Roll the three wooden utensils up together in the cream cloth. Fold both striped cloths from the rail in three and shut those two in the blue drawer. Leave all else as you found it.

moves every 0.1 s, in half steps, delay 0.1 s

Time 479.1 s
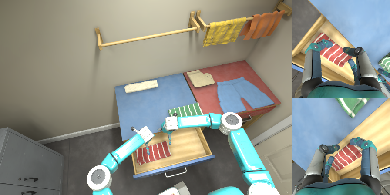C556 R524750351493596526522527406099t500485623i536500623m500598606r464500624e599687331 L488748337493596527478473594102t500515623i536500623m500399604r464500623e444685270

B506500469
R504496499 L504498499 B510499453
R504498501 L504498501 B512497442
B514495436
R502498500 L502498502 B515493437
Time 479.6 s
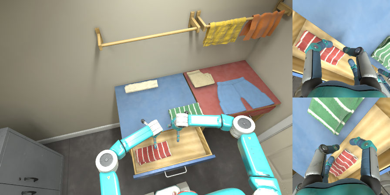C556 R544750357498596527506527404099t500485623i536500623m500598606r464500624e612687326 L506748349498596527494473596102t500515623i536500623m500399604r464500623e450686286

B515490445
L500498500 B514487455
B512485464
R498498500 B509483480
L496496499 B506481491
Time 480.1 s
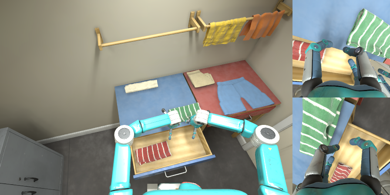C556 R573750361504596527484527405099t500485623i536500623m500598606r464500624e633687313 L534748362504596527516473595102t500515623i536500623m500399604r464500623e466686316

hold
hold
L500498498
hold
hold
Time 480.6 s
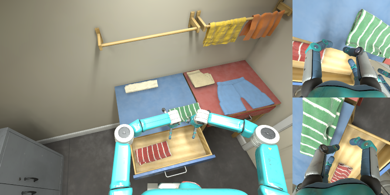C556 R572750361504596527484527405099t500485623i536500623m500598606r464500624e633687313 L533748362504596527516472595102t500515623i536500623m500399604r464500623e466686317

hold
hold
hold
hold
hold
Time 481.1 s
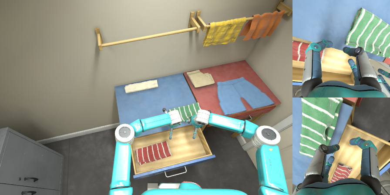C556 R573750360504596527483527405099t500485623i536500623m500598606r464500624e634687312 L534748362504596527517472595102t500515623i536500623m500399604r464500623e467686317

R502500508502496500500 L503500505502496500500 B500500500
R506502517504490499500 L508502510502492500500
R514502526504486501500 L517502513504486501500
R510506543506482501500 L515506529506480501500
R511510555506478501500 L514512536506478501500
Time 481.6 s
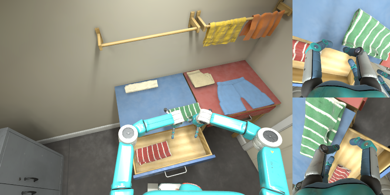C556 R576750364502596529490529405099t500485623i536500623m500598606r464500624e635687310 L537749364502596530510470595102t500515623i536500623m500399604r464500623e471686317

R512508551508474500500 L518508533508476500500
R517506549511474502500 L523504532508476500500
R520508553511476502500 L526508533508476500500
R519508551508480500500 L524510534508478500500
R516506544506482501500 L521508530506480501500
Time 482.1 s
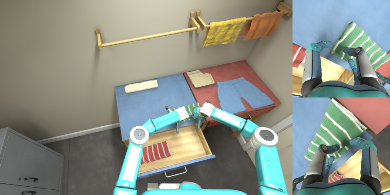C556 R579754380494593536511536407099t500485623i536500623m500598606r464500624e633690312 L542753375495593535489464593102t500515623i536500623m500399604r464500623e484689316

R513504530506484501500 L517504521504484501500
R509502523506488501500 L513500513504490501500
R505500513 L506498507
L502498502502498500500
hold
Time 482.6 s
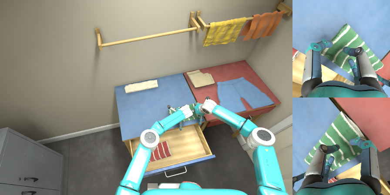C556 R581756387490592538521539411099t500485623i536500623m500598606r464500624e632692312 L545754380490592537479461590102t500515623i536500623m500399604r464500623e496692312

hold
hold
R500496498
hold
R500494498
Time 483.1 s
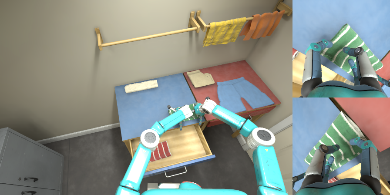C556 R581755387490592538521539410099t500485623i536500623m500598606r464500624e632692312 L545754380490592538479461590102t500515623i536500623m500399604r464500623e497692312

hold
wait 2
R502500498 L500500498
R502504498 L500504498
R502508498 L502508498
R502512498 L504510499
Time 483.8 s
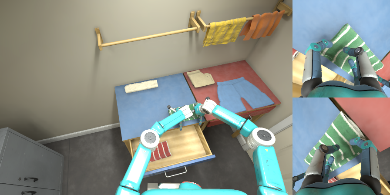C556 R581756387490592538521539410099t500485623i536500623m500598606r464500624e632693312 L545755380490592538479461590102t500515623i536500623m500399604r464500623e497692312

R502514498 L504514499
R502516498 L503516497
R500518498 L502516498
R500516498 L504516499
R502514500 L504514499
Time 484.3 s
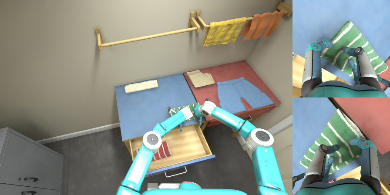C556 R581761387490592538521539410099t500485623i536500623m500598606r464500624e632695312 L546759380490592538479461590102t500515623i536500623m500399604r464500623e499695311

R504512499 L503512497
R502510498 L502508498
R500506498 L500506500
R500502498
L502500498
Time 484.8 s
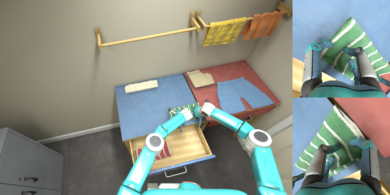C556 R582764387490592538521539410099t500485623i536500623m500598606r464500624e631697311 L546763380490592538479461590102t500515623i536500623m500399604r464500623e503697309

hold
hold
hold
hold
R502498500
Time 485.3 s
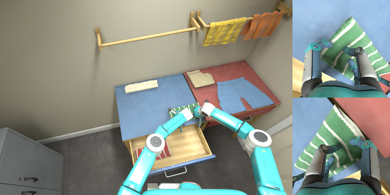C556 R582764387490592538521539411099t500485623i536500623m500598606r464500624e631697311 L547763380490592538479461590102t500515623i537500623m500399604r464500623e503698308

hold
hold
hold
R500500500
R500502500
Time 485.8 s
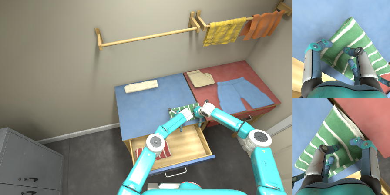C556 R582764387490592538521539411099t500485623i536500623m500598606r464500624e631698311 L547763380490592538479461590102t500515623i537500623m500399604r464500623e503698308

R500502498
hold
hold
R497500497 L497500497
R494500493502500500500 L494500493502500500500
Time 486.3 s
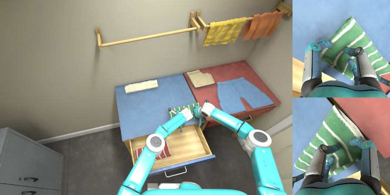C556 R582765387490592538521540411099t500485623i535500623m500598606r464500624e631698311 L547763380490592538479461590102t500515623i537500623m500399604r464500623e503698308

R490500490504500501500 L490500490504500501500
R485500487505500503500 L485500487506500501500
R484500483507500503500e510494498 L484502485506500501500
R484502483507500503500e510496498 L482502483507500503500
R484502481507500503500 L484502481509500502500
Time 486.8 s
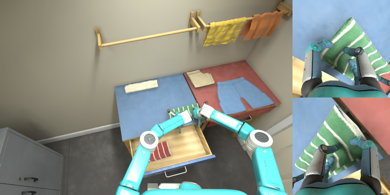C556 R579765385490590542521544412099t500485623i537500623m500598606r464500624e632697311 L544763378490590542480457588102t500515623i535500622m500399604r463500623e494697312

R486502481509500502500 L484502481509500502500e468490511
R486502481511500504500 L483502479511500504500
R485502479513500505500 L483502479513498505500
R485502477513500505500 L483502479513498505500
R487502476513500505500 L485502479513500503500
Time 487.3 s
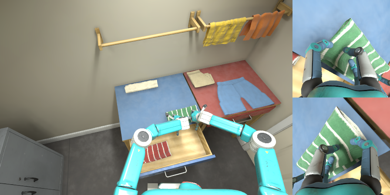C556 R575765380488585551520553417099t500485623i537500623m500598606r464500624e636698310 L540763373487585551481447583102t500515623i535500622m500399604r463500623e486694315

R489504478515500505500 L485504477515500503500
R489504478515500505500 L487504476515500505500
R490504475513500503500 L491504477513500505500
R492504475513500503500 L493502477513500505500
R495504477515500505500 L492504475517500504500
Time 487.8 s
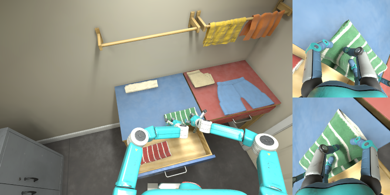C556 R572765375485577562518564425099t500485623i537500623m500598606r464500624e640701307 L537763369484577562483436575102t500515623i535500623m500399604r463500623e482694316

R497506476518500506500 L494504475519500504500
R498506474520500506500 L496504474519500504500
R498506474520500506500 L498504474520500506500
R500506473520500506500 L498504474520498506500
R502506473520500506500 L500502473520498506500
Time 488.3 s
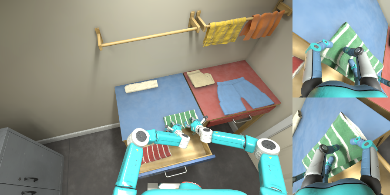C556 R571765370481564575515577438099t500485623i537500623m500598606r463500624e644708303 L536763363482564575486423562102t500515623i535500623m500399604r463500623e483695315

R503506475518500506500 L501504475517500504500
R503506477515500505500 L501502477515500505500
R502506481511500504500 L502502481513500503500
R501506485509500502500 L503502485509500502500
R502504491 L500500492504500501500
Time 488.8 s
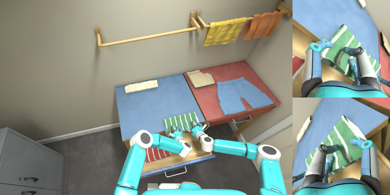C556 R571765365479550584511586451099t500485623i536500623m500598606r463500624e648716297 L536763358479551584489414549102t500515623i536500623m500399604r463500623e487698314

R501504496500500502500 L499500496
hold
hold
hold
hold
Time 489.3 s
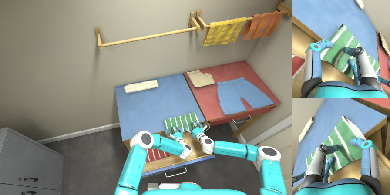C556 R572765364478548585511588453099t500485623i536500623m500598606r463500624e649717296 L537764357479549585489413548102t500515623i536500623m500399604r463500623e487698314

hold
hold
Rt500507500m500496503
Rt500508499m500491507
Rt500509498m500491507
